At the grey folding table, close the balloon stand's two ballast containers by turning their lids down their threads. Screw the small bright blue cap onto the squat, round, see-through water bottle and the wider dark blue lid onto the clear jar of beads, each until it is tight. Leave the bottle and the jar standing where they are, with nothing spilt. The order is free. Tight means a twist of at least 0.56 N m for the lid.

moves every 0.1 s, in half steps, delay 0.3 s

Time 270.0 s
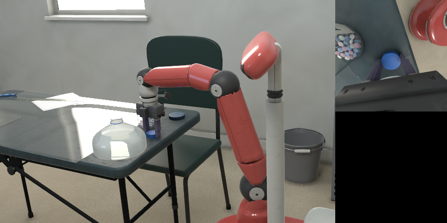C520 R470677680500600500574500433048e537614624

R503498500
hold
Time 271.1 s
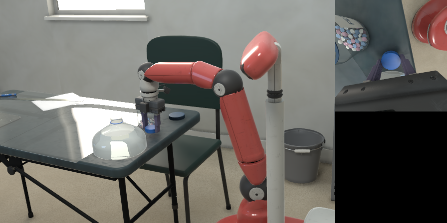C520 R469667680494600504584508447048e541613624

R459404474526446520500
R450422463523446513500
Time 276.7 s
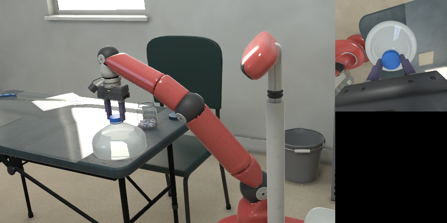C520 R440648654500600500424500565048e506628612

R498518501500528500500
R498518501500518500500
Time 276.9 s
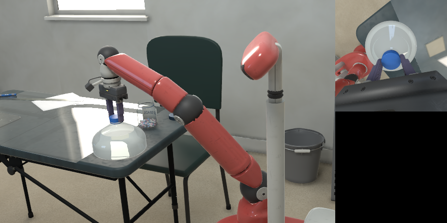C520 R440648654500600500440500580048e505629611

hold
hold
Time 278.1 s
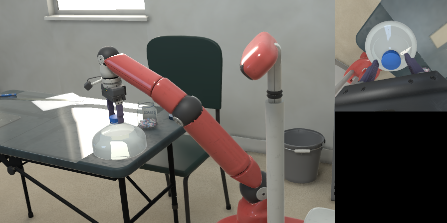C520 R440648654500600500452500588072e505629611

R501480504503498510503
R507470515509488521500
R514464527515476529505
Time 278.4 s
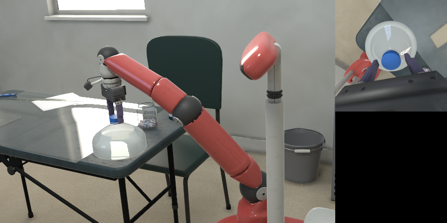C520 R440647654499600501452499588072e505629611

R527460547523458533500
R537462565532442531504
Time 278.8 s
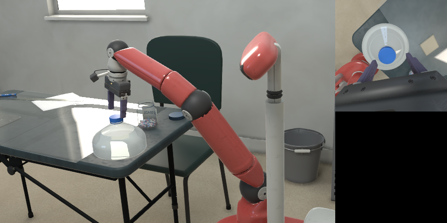C520 R442640660480597509439480577080e518621608

R565500594546422494500e579476534
R568506594545422482500
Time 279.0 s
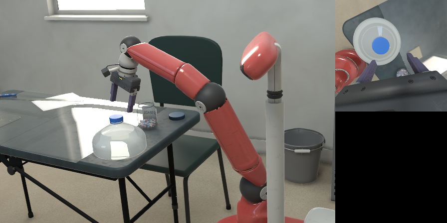C520 R447637668468593516425465555084e530616609

R568512594544422475500
R571512595543422471500
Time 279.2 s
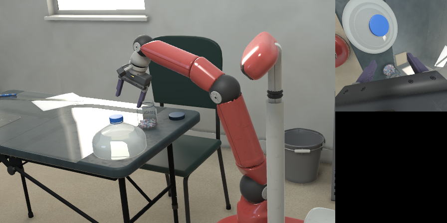C520 R454637678463590522413459525084e539613613

R572512593542422469500
R571512592541424468500
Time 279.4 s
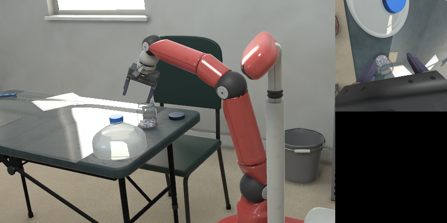C520 R461639688464590526407465493084e543612617

R571514592538424464500
R570516590536424461500
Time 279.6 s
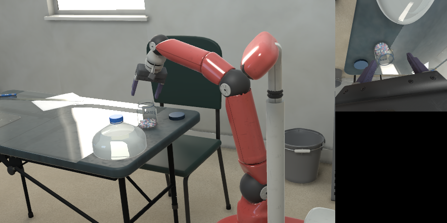C520 R470641700467589531412483455084e545612619

R563524583524424460500
R559534571512426457500
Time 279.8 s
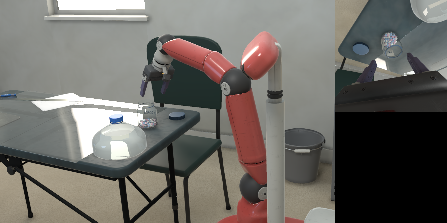C520 R475642708469589534423497436084e545612621

R550550553494428454500e410532557
R543560538478434453500
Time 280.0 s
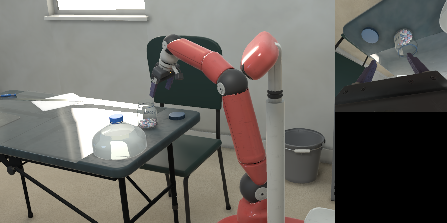C520 R482644716473590534444514418084e540613623

R534564527470442460500
R529560518468454469500
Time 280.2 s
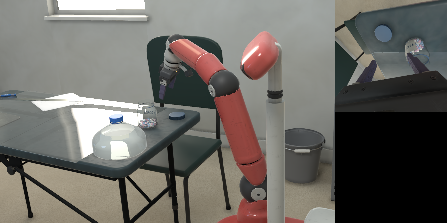C520 R488649722480594527470520407084e531616629

R522546508477470480500
R512530503487482490500
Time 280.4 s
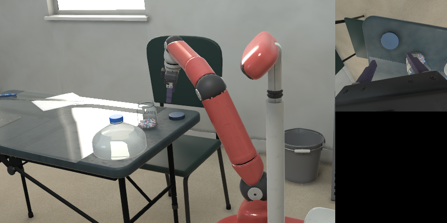C520 R491656726491599513494513401084e523621638

R507512499495492497500
hold
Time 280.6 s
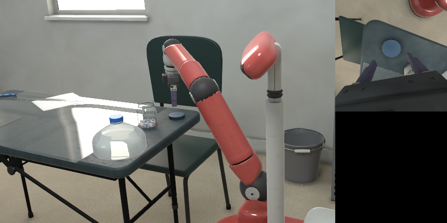C520 R493662727498600503507503400084e520625645

hold
hold
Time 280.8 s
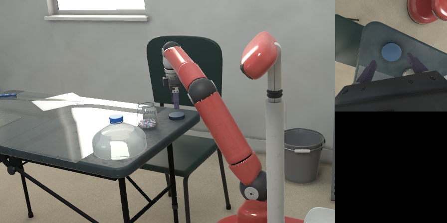C520 R494664727499600500511500401084e519626646

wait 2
R499500498
hold
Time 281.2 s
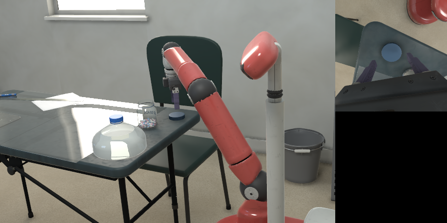C520 R494664727500600500511500401084e519626646

hold
hold
R503506498
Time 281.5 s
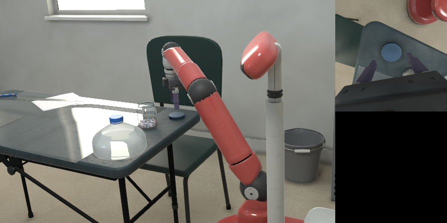C520 R494664727500600500511500401084e519626646

R503518498
R503532498
R503542498
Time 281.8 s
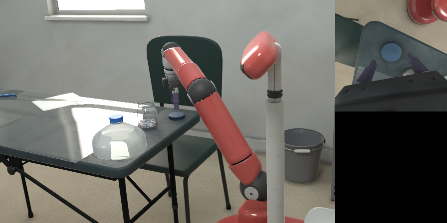C520 R494664727500600500511500401084e519625646

R504544499
R504538499e488504494
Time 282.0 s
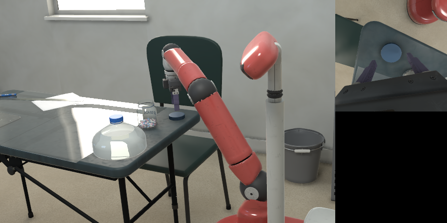C520 R494667727499600500511500401084e519625645

R502526499e488506497
R499516498e493504501
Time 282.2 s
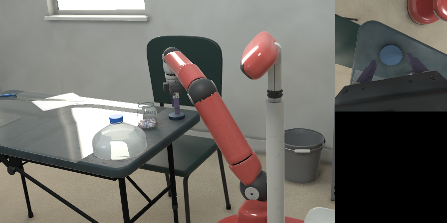C520 R494671726499600500511500401084e519625644

Re498500501
hold
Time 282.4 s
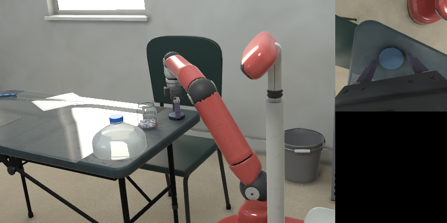C520 R494675727500600500511500401084e518625643

hold
R503500500500500500495
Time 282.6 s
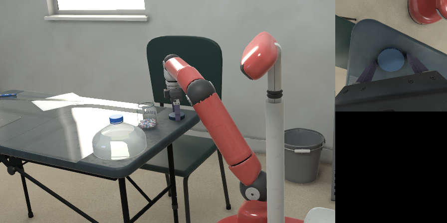C520 R494677727500600500511500401084e518625643

hold
hold
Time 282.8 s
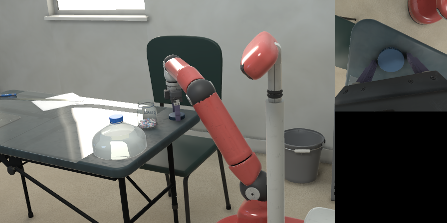C520 R494677726500600500511500401084e518625643

hold
R502498499500500500460
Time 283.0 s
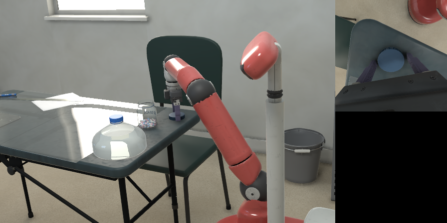C520 R494677727500600500511500401079e518625643

R502498499500500500460
R502498499500500500460
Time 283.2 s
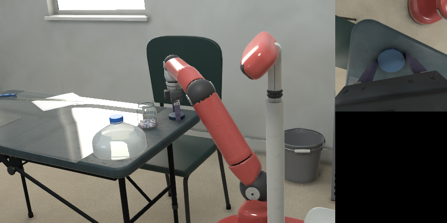C520 R494677727500600500511500401079e518625643

R500498500500500500490
R500498500500500500490
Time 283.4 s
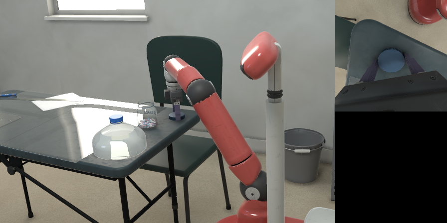C520 R494677727500600500511500401067e518625643

R502500499500500500490
hold
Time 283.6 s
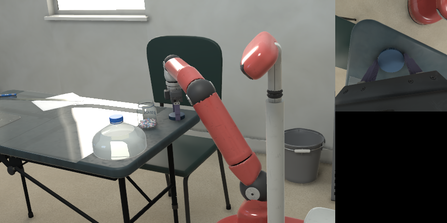C520 R494677727500600500511500401067e518625643

hold
hold
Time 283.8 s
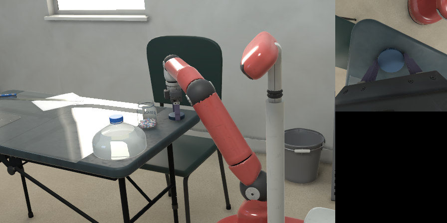C520 R494677727500600500511500401067e518625643

hold
hold
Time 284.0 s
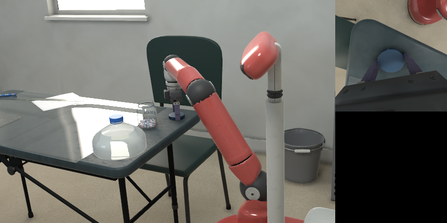C520 R494677726500600500511500401067e518625643

R500486500501492502500
R498470501505480503500
R493448498512462506500
R485428494519446508500
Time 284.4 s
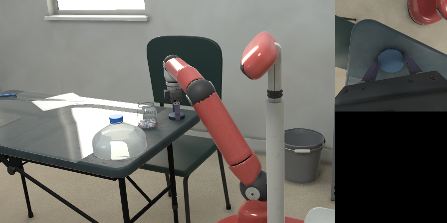C520 R494676727500600500513500401067e518625643

R471410490529432510500
R460402486534424511500
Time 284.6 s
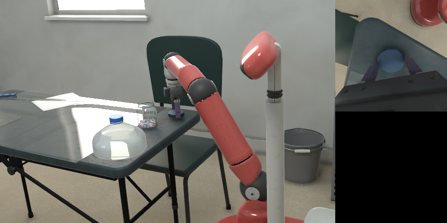C520 R493671727497600504525504403067e521623642

R447406478535420505500
R439418472533420499500
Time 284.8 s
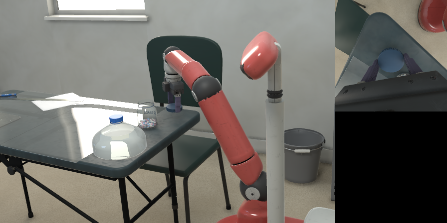C520 R491662726492599512548515413067e526620638

R429442462520422489500
R427466453508424481500
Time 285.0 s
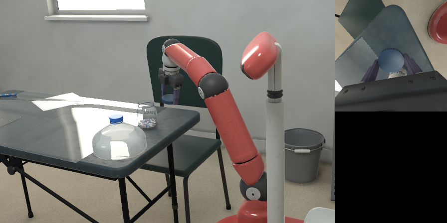C520 R485652724484596522570526434067e530618635

R429494452492432473500e433534535
R441508455480444472500e422548552
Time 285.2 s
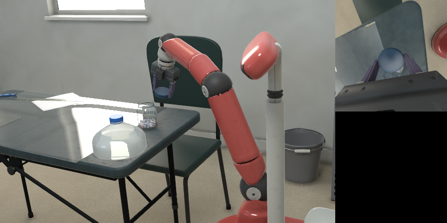C520 R478645719481595525587528459067e531617634

R460518466477462475500
R481518479478476479500
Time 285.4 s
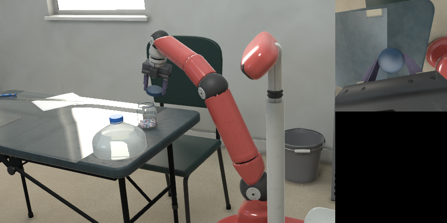C520 R470643714484597519597519483067e524620637

R496512488483490485500
R502510496487498490500
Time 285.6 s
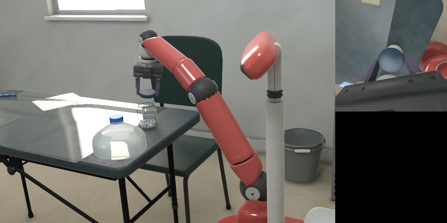C520 R465645710492599509600508497067e517626643

R506504498
hold
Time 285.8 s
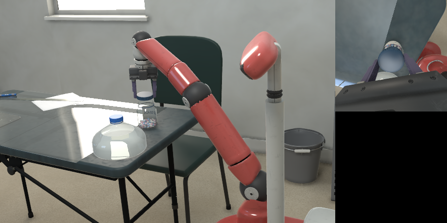C520 R464647709498600503600502502067e513630648

R503498500500500500500
hold
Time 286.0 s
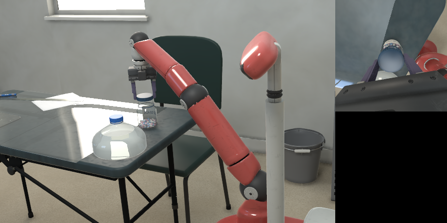C520 R464648709500600500600500501067e512631650

hold
R503502498
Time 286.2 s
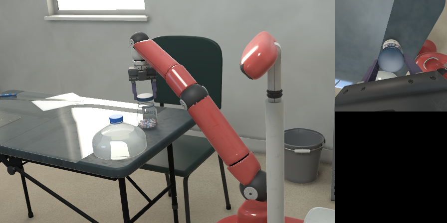C520 R464647709500600500600500501067e512631650

R502506496
R502508496
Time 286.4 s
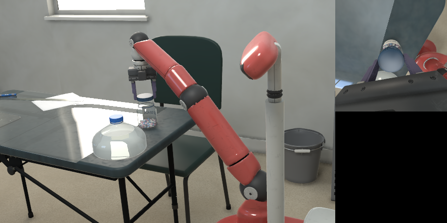C520 R464648709500600500600500501067e512632650

R502510496
R503510498
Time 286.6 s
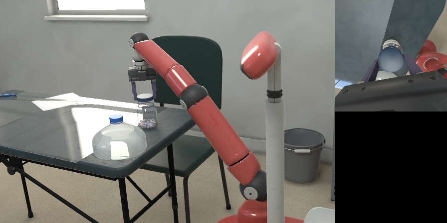C520 R464648709500600500600500501067e512631649

R503508498
R503506500
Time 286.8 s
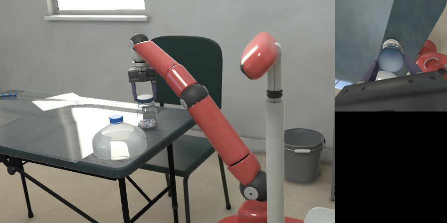C520 R464650708500600500600500501067e513630648

R501504502
hold
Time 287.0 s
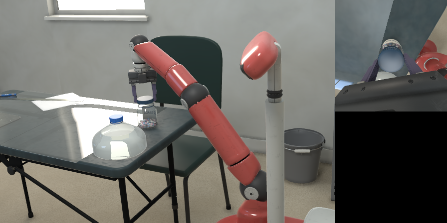C520 R464651708500600500600500501067e513629647

hold
hold
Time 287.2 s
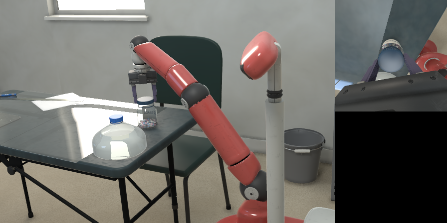C520 R464651708500600500600500501067e513629646

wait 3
R504500499
hold
R503498500
hold
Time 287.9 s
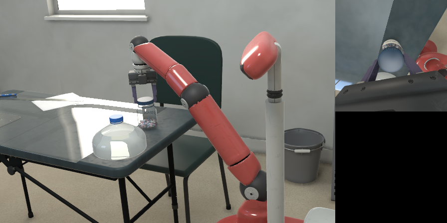C520 R464651708500600500600500501067e513629646

hold
R502502499
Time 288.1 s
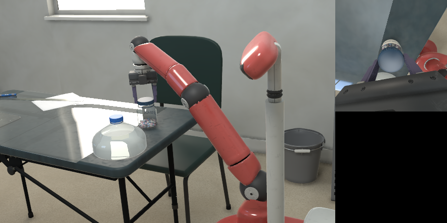C520 R464651708500600500600500501067e513629646

R502506499
R501510502500502500500
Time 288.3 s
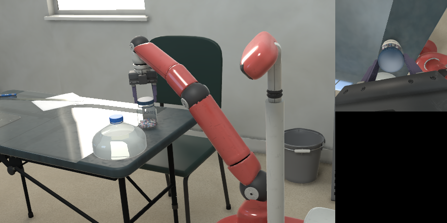C520 R464651708500600500600500501067e513629646

R501512502500510500500
R500516503500534500500
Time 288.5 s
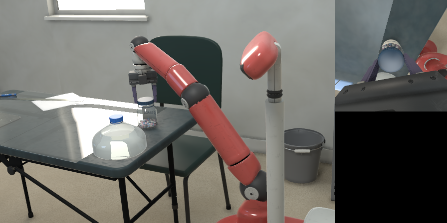C520 R464652708500600500600500501067e513629646

R500518503500562500500
R500518503499586498500
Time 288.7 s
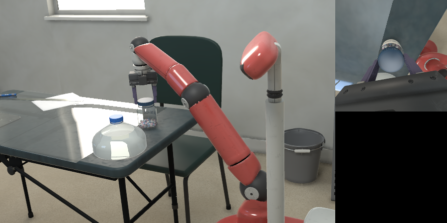C520 R464652708500600500600500500067e514629646

R500518503499600498500
R500518503500606500500e485506484
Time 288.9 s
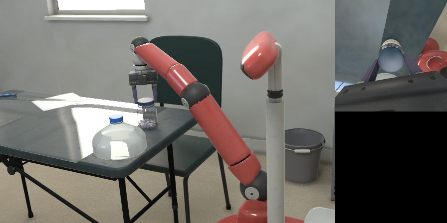C520 R464652708500600500599500485067e513629645

R500518503500608500500e482506484
R500518503499608498500
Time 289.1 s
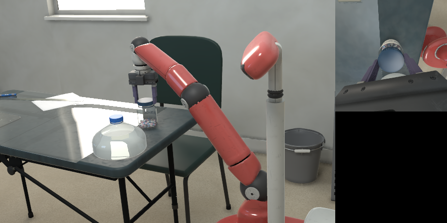C520 R464652708500600500589500454067e512629645

R500518503499608498500
R500518503500608500500
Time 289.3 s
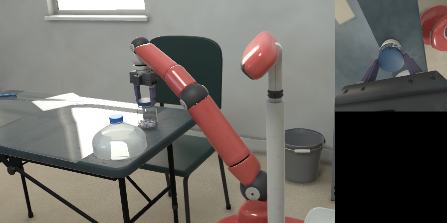C520 R464652708499600500564501424067e511630644

R500518503500608500500
R500518503499608498500e482508487
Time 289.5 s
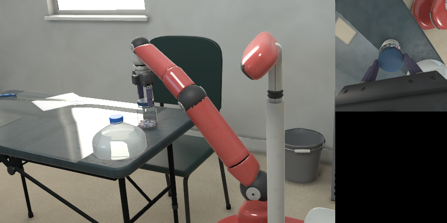C520 R464652708500600500531500405067e509631644

R500518503499608498500e479510486
R498518501499608498500e482510487
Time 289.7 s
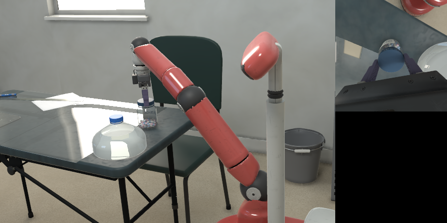C520 R464652708499600500492500400067e509631643

R500518503500608500500e484510490
R500518503500608500500e483510488
